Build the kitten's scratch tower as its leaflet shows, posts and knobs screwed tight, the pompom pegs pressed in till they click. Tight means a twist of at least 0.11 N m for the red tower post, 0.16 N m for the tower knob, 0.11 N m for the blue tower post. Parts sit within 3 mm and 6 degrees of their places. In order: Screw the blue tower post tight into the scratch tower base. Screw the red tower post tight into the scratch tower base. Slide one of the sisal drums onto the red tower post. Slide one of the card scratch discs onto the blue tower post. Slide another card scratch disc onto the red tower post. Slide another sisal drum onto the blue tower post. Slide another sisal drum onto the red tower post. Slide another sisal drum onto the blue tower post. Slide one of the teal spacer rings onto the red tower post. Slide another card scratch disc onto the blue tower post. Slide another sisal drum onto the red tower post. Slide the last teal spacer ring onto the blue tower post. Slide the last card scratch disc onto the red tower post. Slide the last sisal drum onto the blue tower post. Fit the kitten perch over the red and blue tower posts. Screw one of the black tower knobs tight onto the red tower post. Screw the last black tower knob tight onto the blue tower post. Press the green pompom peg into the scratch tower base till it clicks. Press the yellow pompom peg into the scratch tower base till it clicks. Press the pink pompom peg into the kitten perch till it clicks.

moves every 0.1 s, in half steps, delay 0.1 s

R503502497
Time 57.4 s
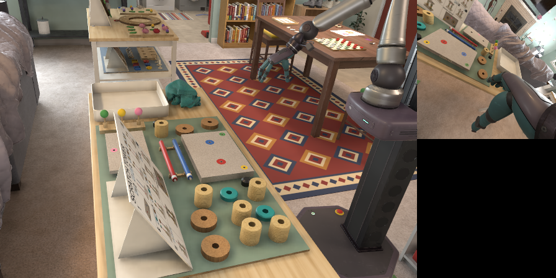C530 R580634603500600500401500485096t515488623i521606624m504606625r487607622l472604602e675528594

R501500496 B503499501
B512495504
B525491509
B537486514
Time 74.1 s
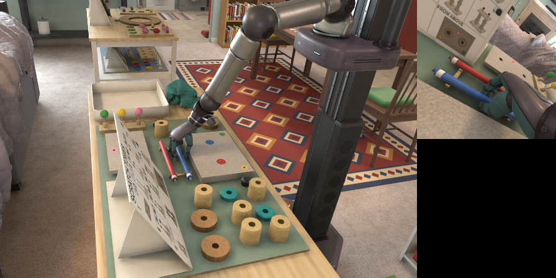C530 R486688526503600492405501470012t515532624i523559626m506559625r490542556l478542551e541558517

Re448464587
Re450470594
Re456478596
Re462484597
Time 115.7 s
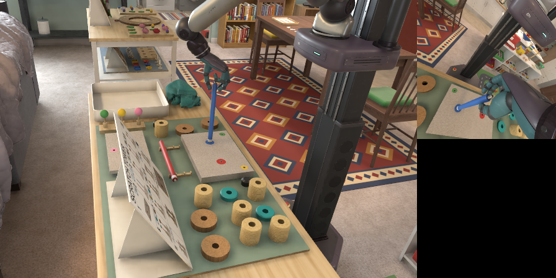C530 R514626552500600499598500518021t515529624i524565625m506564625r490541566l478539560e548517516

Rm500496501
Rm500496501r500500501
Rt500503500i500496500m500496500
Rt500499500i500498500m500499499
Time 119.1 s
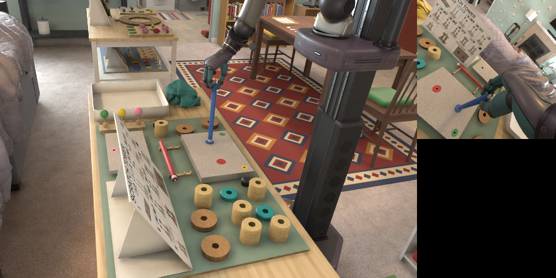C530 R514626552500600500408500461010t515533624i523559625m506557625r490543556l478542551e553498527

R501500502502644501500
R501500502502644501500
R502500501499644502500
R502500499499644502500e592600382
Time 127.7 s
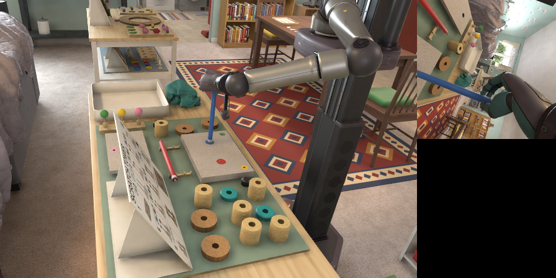C530 R513627550527543586404500530011t514532624i524557624m505559624r490541557l479540552e608569481

R495498509501548498500r499501499l500501499
R495498511500550500500
R497498510500544500500
R505498505500494500500t504532484i497488495m500481490r500501499l500501499
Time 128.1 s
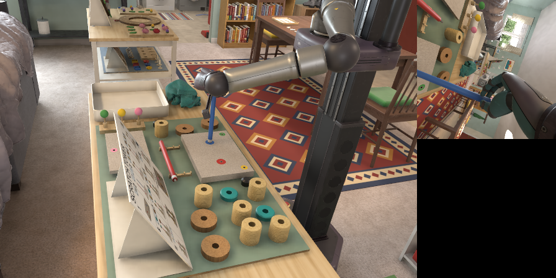C530 R512627550550543576417500555007t516535623i524556624m505560625r490542556l478541551e593567483

hold
hold
R506500508
Rm498480489
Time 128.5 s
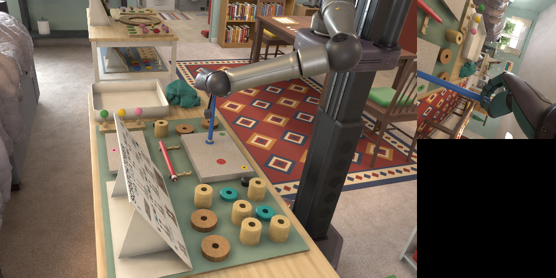C530 R513626549545543578413500550007t517536623i524556624m507560626r490543556l478542551e594567483

hold
R501498502
hold
hold
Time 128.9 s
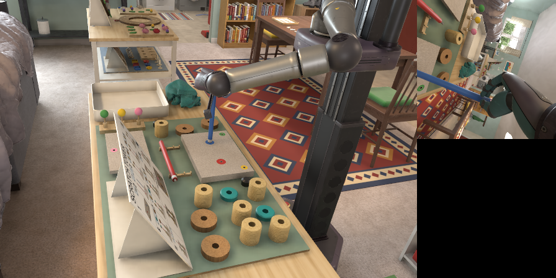C530 R512626549545543579413500549003t517538622i524554623m509559625r490543556l478542551e594567483

Rt502528487i497488495m496482492
Rt502529486i497487495m495481491
R506500510t502527487i497488495m495482491l500500501
R507502512t500516493i499496497m495489494r500498502l501498502
R510502515t498496500i501509501m497501498r500498506l501497507
R510502515500502500500t498485502i501515502m496510500r500497507l501498507
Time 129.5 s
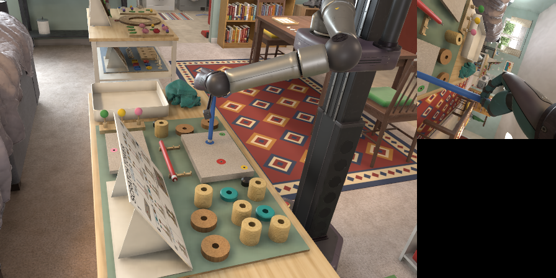C530 R512626549545543579413500550001t517539622i523553624m510558625r490543556l478542551e594567483

Rt498483502i501517502m498511500r500499507l500499506
Rt497482502i500510501m498511501l500500503
Rt499493500i500503500m499504500r500500502
Rt500499500r500500502
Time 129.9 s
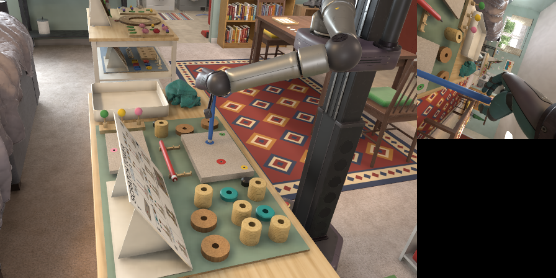C530 R513627551546543578414500551031t515524624i524569625m506570625r490540564l478539559e594567483

Rt500503500m501498500
hold
hold
hold
Rt500499500i500501500m500501500
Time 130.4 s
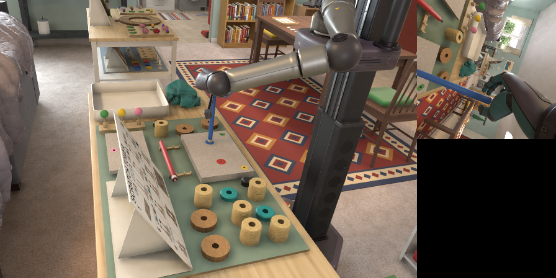C530 R513627550546543578414500550032t515523624i524570625m507570625r490540566l478539559e594567483

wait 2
R501494502
R501474502
R499450502498498499500
R489430495494496500500
R477424486485492500500
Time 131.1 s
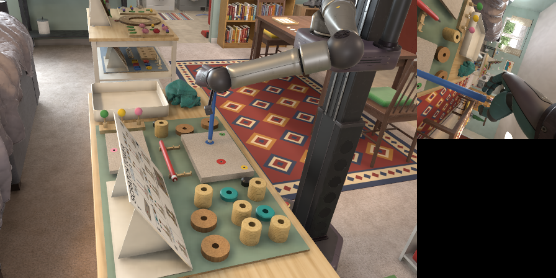C530 R513622550545543578413501550032t515523624i524570625m507570625r490540566l478539559e595564482

R463438476468482504500
R456460470453472504500e502394494
R449480466442466507500t501508499i499496499m499496499r500500499
R444488462438464508500t500502500i500498500m500498500r500501500
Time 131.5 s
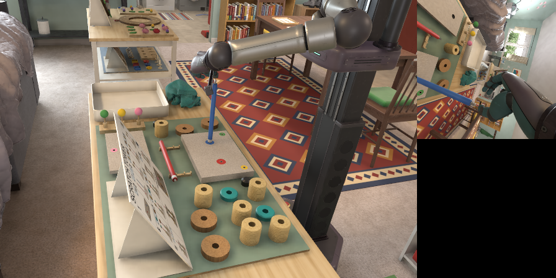C530 R506613545536558573408508539032t515523624i524570625m507570625r490540566l478539559e595550481

R438492461438464508500t501511498i499495499m500495499r500500499l501500499
R436492460438464508500t500498500i500502500m500501500r500500501l501500500
R436494460438464508500t500497501i500501501
R438494461438464508500m500502501l500500501
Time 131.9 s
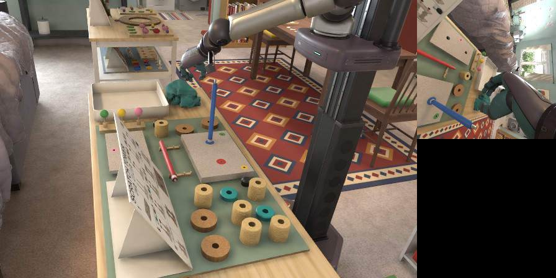C530 R495613537520583553402514514023t516529623i523568625m506567625r490540566l479539559e588526485

R443492464442466507500
R447492467447470506500i500499500
R452494471451472506500r500500499
R455496474455476507500
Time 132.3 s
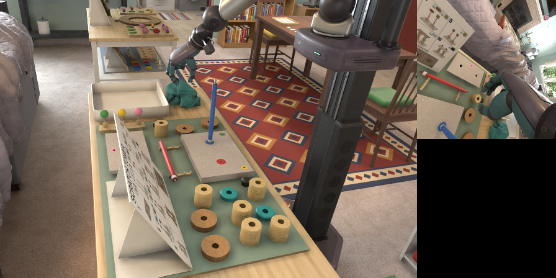C530 R485613530509596525401512491029t515525625i523568626m506569625r490540567l479539560e571499507

R457494474459476506500
R459492475461478506500
R463492478464480505500
R467494483468484504500
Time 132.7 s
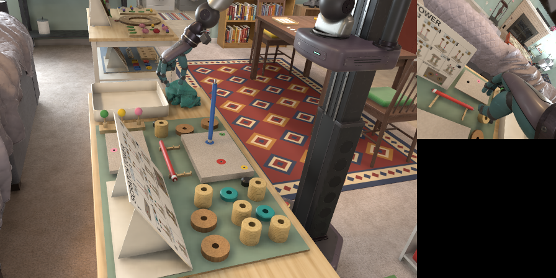C530 R477613524504600504403505475028t515525625i523568626m506569625r490540566l479539560e554489539

R478496488477490502500
R491498494487494501500
hold
hold
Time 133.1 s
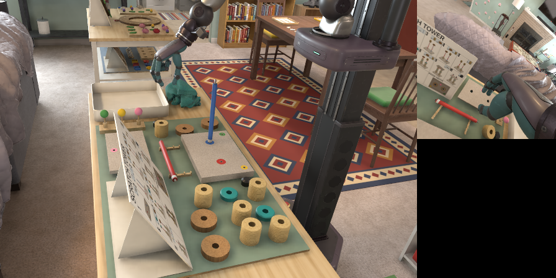C530 R473612522503600492405500469028t515525625i523568626m506569625r490540566l479539560e546491560

hold
hold
hold
hold
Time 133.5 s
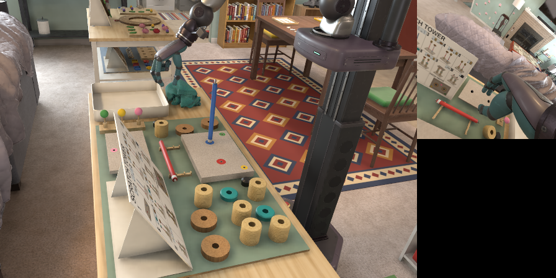C530 R473612522503600492405500469028t515525625i523568626m506569625r490540566l479539560e546491561

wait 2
R501504504
R498512508502504501500
R494526513502508501500
R491540518504512501500
R487554524506514502500
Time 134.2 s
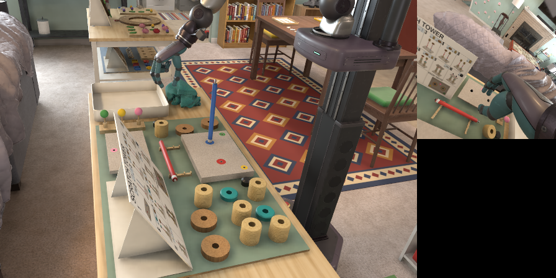C530 R473614523503600492404500471028t515525625i523568626m506569625r490540566l479539560e545492561

R485566527508516502500e474546458
R482574530507518504500e473554447
R480582530509518506500e471562438
R480586530508516508500e470570434
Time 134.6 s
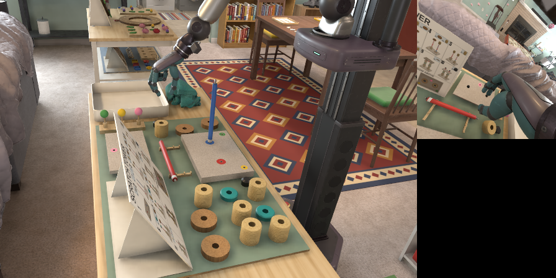C530 R470625527502600496402501479028t515525625i523568626m506569625r490540566l479539560e541499555

R479588523506512510500e473578431
R481588518503508511500e478584426
R485586508501504513500e486588422
R492582500499498512500e493590419
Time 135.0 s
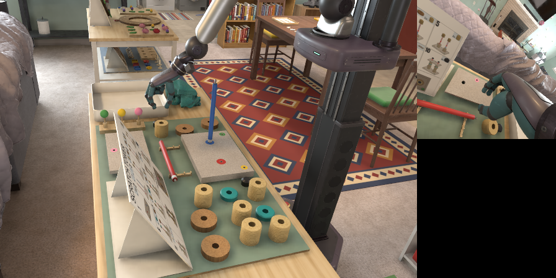C530 R466640532497600500401497487028t515525625i523568626m506569625r490540566l479539560e536512544

R499580489495494509500e499594419
R507576481495490505500e506592423
R513574475494486500500e511594426
R520568472493484496500e518586432
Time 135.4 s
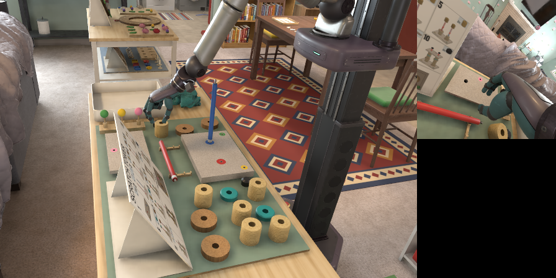C530 R464654530491600498402491485028t515525625i523568626m506569625r490540566l479539560e535527531

R526564474494484492500e520580441
R530556475494486490500e522572448
R530550479494488490500e522562458
R529540483497490489500e517552469
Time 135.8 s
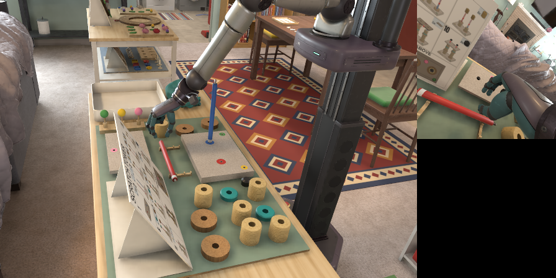C530 R468666525496600494403494476028t515525625i523568626m506569625r490540566l479539560e538541521

R526532488496492491500e514540477
R519520491498494493500e510530484
R513512497499496496500e507520489
Re503510495
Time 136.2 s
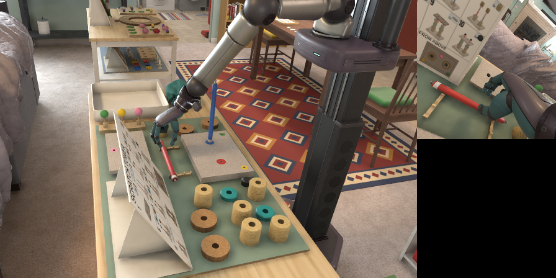C530 R473672522502600492404499470028t515525625i523568626m506569625r490540566l479539560e541548516

hold
hold
hold
R501522502
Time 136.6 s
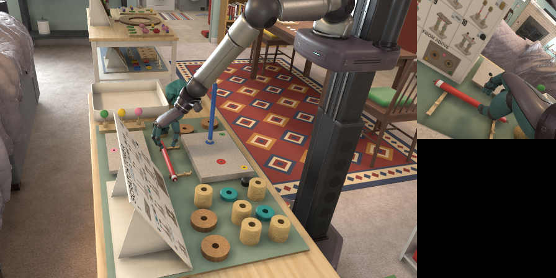C530 R474673522503600492405500469028t515525625i523568626m506569625r490540566l479539560e542549515

R502544501
R504562501
R502562501t500506500i500494500m500495500
R503554503
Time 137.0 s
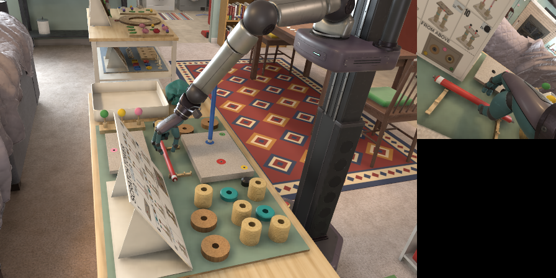C530 R474680522503600492405500469028t515525625i523568626m506569625r490540566l479539560e541555516

R501546502t500506500i500494500m500495500
R501528502t500505500i500493500m500494500
Rt500505500i500494500m500495500
Rt500500499i500499500m500494500
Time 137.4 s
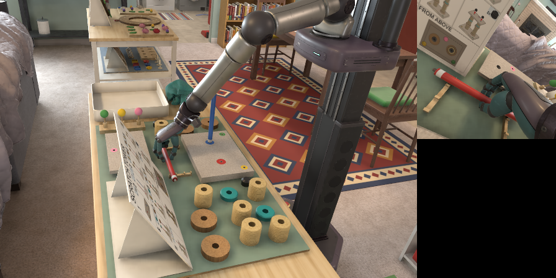C530 R474688522503600492405500470015t515531625i524561626m506562626r490540566l479539560e541563518

Rt500505498i500495498m500498499
Rt501513496i499492497m500496497r500500498l500500498
Rt502520494i498490497m499494496r500500497
Rt502522493i498490496m499492496l501500497
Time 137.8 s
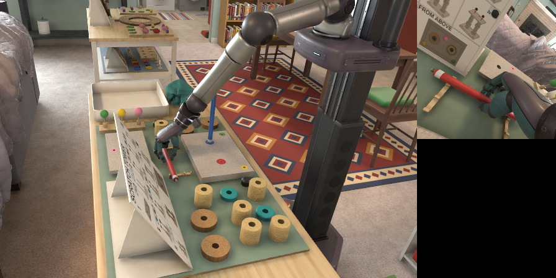C530 R474688522503600492405500470013t515531624i524559626m507560625r490540565l479539559e541563518

Rt502520493i498489496r500500497
Rr500500497l501501497
hold
Rr500500497l500500498
Rl500500498
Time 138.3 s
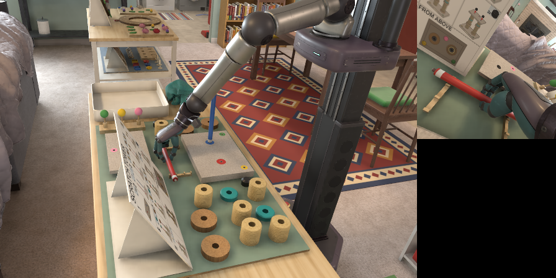C530 R474688522503600492405500470012t515533624i524559626m506560625r490540561l479540555e541563518

Rr500501497l500500498
hold
Rl500501498
hold
Rr499501499
hold
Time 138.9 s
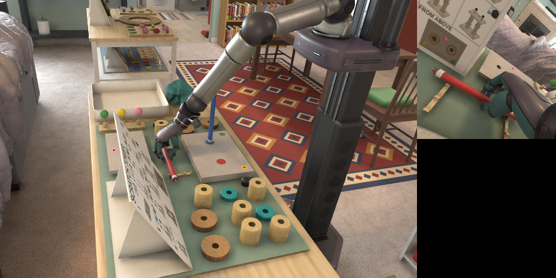C530 R474688522503600492405500470012t515533624i524559626m506560625r490541557l478541551e541563518

hold
Rr500501499l500501499e491496512
Re474480535
Re460468558
Re454466572
Re457468577
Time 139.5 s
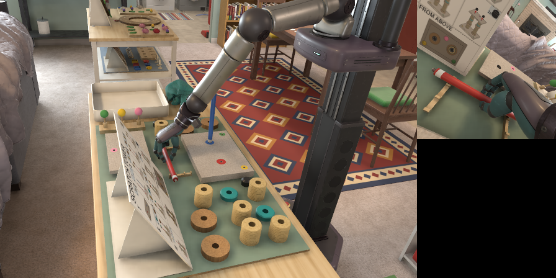C530 R474688522503600492405500470012t515533624i524559626m506560625r490542556l478542551e538560522

Re459474582
Re463482583
Re470484583
Re475492576
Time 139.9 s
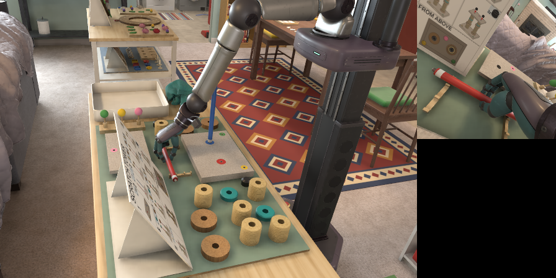C530 R474688522503600492405500470012t515533624i524559626m506560625r490542556l478542551e531555535

Re481494571
Re483502572
R502486501e485494562
R502460501e490468537
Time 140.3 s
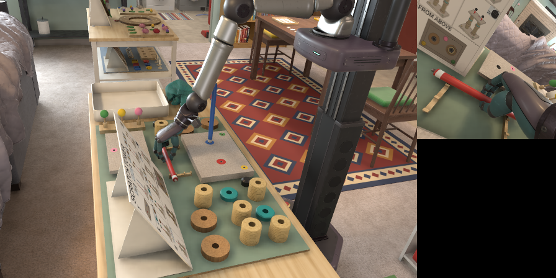C530 R474688522503600492405500470012t515533624i524559626m506560625r490542556l478542551e527554547

R502426501
R502396501
R508380500502500501500
R523378500503498503500
